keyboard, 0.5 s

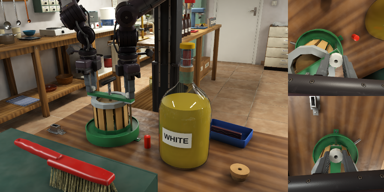R -219 323 955, 0 100 0, 37 0 93, 29. L -61 323 871, 0 100 0, 40 0 -92, 29. Base. Camera 511, -1 36 93, 100 3 0

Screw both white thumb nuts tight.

R> e61 x10 L> e61 x10
